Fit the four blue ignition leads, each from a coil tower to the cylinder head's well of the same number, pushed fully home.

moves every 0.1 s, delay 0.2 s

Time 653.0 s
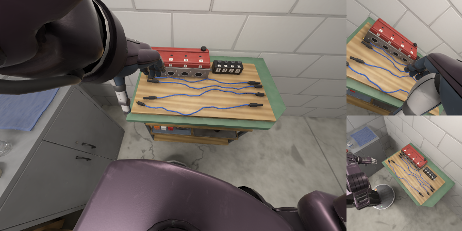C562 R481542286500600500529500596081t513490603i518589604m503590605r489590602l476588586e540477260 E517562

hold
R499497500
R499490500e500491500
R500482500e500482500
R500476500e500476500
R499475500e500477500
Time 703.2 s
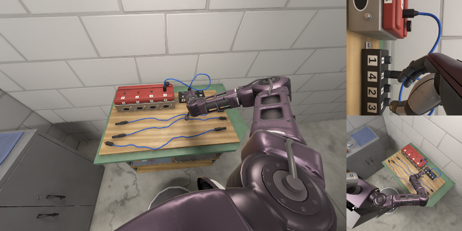C552 R531624375549568554441480578030t513518605i520561605m506561605r492534555l482533550e575558314 E475552

R556512500498511510500
R556513500498511510500
R554516500498511509500
R551518500498511509500e510498489
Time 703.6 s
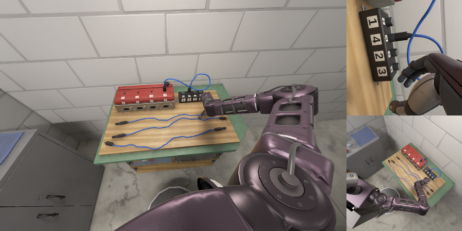C552 R553629375547577544457476587030t513518605i520561605m506561605r492534555l482533550e587559305 E475552

R542519500498510508500
R533518500499508507500
R520515500499506505500
R511511499499504503500
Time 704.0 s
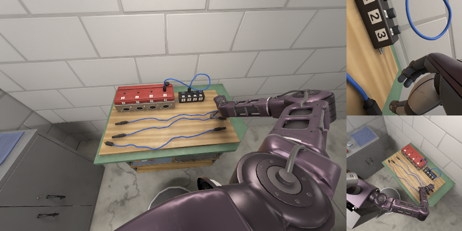C552 R573637375542583535474474593030t513518605i520561605m506561605r492534555l482533550e591558300 E475552

R504506499
hold
hold
hold
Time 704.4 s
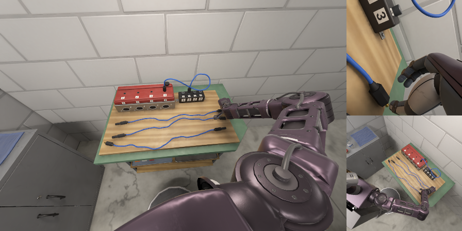C552 R580642375540586532481474595030t513518605i520561605m506561605r492534555l482533550e591560300 E475552

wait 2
R499500500
R498500501
hold
R499499500
hold
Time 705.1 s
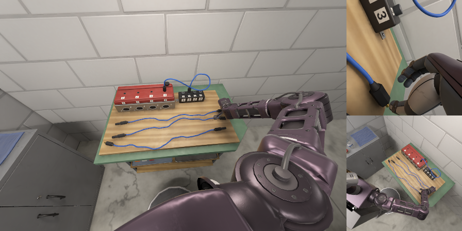C552 R579642375540586532480474595030t513518605i520561605m506561605r492534555l482533550e591560300 E475552

hold
R498502499500501500500
R498506499500502500500
R497512500500503500500
R497515500500503500500
R497515500
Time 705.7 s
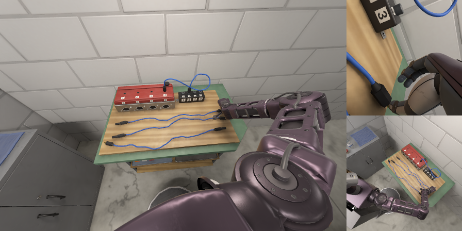C552 R579643375541586531482474595030t513518605i520561605m506561605r492534555l482533550e590561301 E475552

R499513499
R499509499
R499506499t500505500i500496500m500495500
R499503500
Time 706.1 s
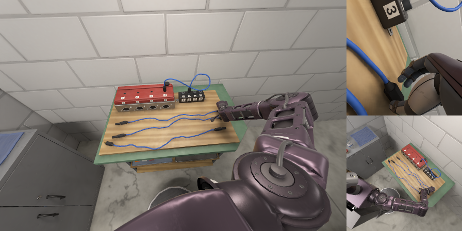C552 R579649375541586530484474595030t513518605i520561605m506561605r492534555l482533550e587564303 E475552

R499502500t501505500i500496500m500495500
Rt501505500i500496500m500495500
Ri500496500m500495500
Rt501504500i500501500m500495500
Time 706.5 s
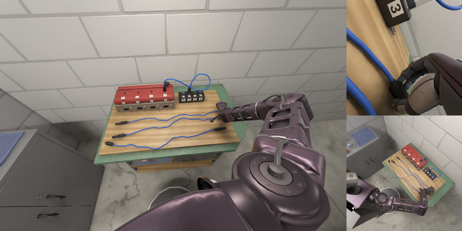C552 R579651376541586530484474595022t511522604i520557605m506557605r492534555l482533550e586566304 E475552

Rt502505499i499498500m500498499
Rt503513496i499494498m499495497r500500498l500500498
Rt504521492i498489497m499491495
Rt503521492m499489495r500500497l501500498
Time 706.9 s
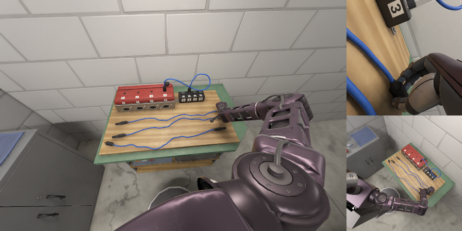C552 R579651376541586530484474595018t511524605i520556605m506554606r492534555l482533550e586566304 E475552

R499498499t502513496i499493498m500492497l501501498
R499496499501501501500r500500498
R499492499501501503500r500500498l500500498
R499487500501501506500r500500498l500500498
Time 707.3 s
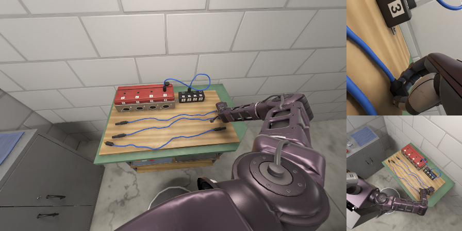C552 R579651376541586530484474595016t512526604i520555605m505554605r492534552l483533547e586565304 E475552

R498483501501502509500
R498482501501504513500r500500498l500500498
R497481503502505516500
R495482503503505518500
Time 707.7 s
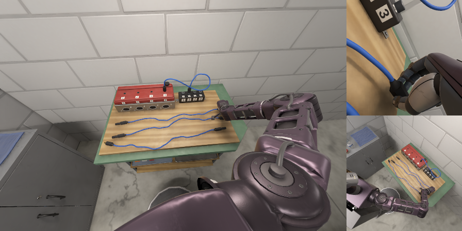C552 R578646376534589530489472595016t512526604i520555605m506554605r492533550l482533545e588563302 E475552

R495483504503506519500t501513496r500501499l500501499
R495484503502506519500
R494483504502505520500
R494483504503505520500r499501499l500501499
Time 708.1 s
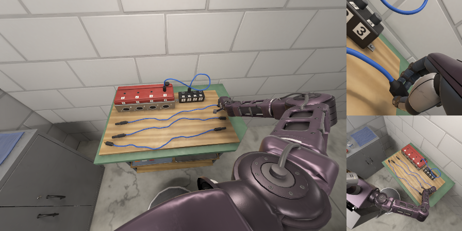C552 R576640378513594531504468595016t511526604i520555605m506554605r492534549l482534544e592560298 E475552

R493484505503506520500
R492484505503506520500
R490483506503505520500
R490483507503505519500r500501499
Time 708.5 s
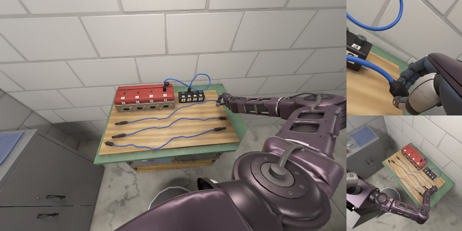C552 R572632380487593535523469592016t511526604i520555605m506554605r491535548l482535543e595558295 E475552

R489483508503506519500
R489483508503506520500
R488484508502505520500
R487485509502505520500
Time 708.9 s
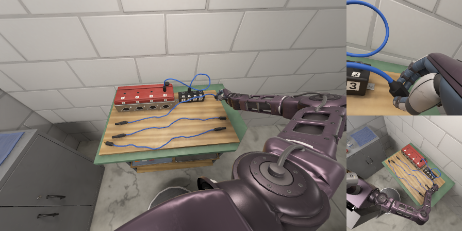C552 R568627383468586539536472589016t511526604i520555605m506554605r491536547l482535543e596557294 E475552

R484487510503506520500
R481491512503506520500
R478494514503506519500
R476497514502505518500
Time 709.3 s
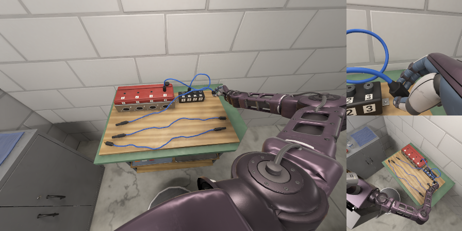C552 R563621387449573545549481585016t510526604i520554605m506554605r491536547l482535543e595557295 E475552

R476499514502505517500
R476502515502505517500
R476502515503505517500
R479502514503505515500t504514495
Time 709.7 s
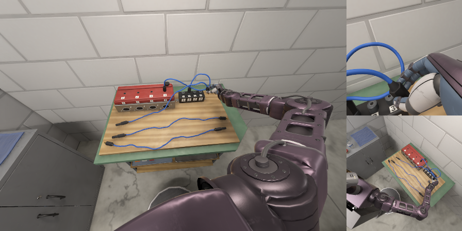C552 R553620393436558551558493581016t510526604i520554605m506554605r491536547l482535543e592564298 E475552

R482501511502504512500t504517494i499493498m499490496
R487500508501502507500t504514495i499494498m499492496
R491500505501501504500t503515495i499493498m499492497
hold
